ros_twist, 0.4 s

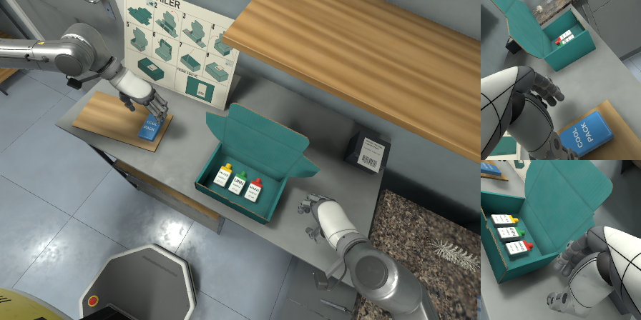R 535 -397 164, 7 5 -100, 82 57 9, 34, tips 14 25 134, 25 76 135, 7 76 135, -12 76 131. L 620 171 103, -1 -1 -100, -17 99 -1, 80, tips 11 -2 134, 25 -99 135, 7 -99 135, -12 -100 131. Base. Camera 346 -222 738, 40 8 -91, 45 -89 12

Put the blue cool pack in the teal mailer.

right_twist: {linear: {x: 0.000, y: -0.001, z: 0.000}, angular: {x: 0.00, y: 0.00, z: 0.00}}
right_gripper: {position: 0.034}
right_thumb: {thumb_x: 0.000, thumb_y: 0.000, thumb_z: 0.000}
right_index: {index_x: 0.000, index_y: 0.000, index_z: 0.000}
right_middle: {middle_x: 0.000, middle_y: 0.000, middle_z: 0.000}
right_ring: {ring_x: 0.000, ring_y: 0.000, ring_z: 0.000}
left_twist: {linear: {x: 0.002, y: 0.001, z: -0.035}, angular: {x: 0.00, y: 0.00, z: 0.00}}
left_gripper: {position: 0.080}
left_thumb: {thumb_x: 0.000, thumb_y: 0.000, thumb_z: 0.000}
left_index: {index_x: 0.000, index_y: 0.000, index_z: 0.000}
left_middle: {middle_x: 0.000, middle_y: 0.000, middle_z: 0.000}
left_ring: {ring_x: 0.000, ring_y: 0.000, ring_z: 0.000}
cmd_vel: {linear: {x: 0.000, y: 0.000}, angular: {z: 0.000}}
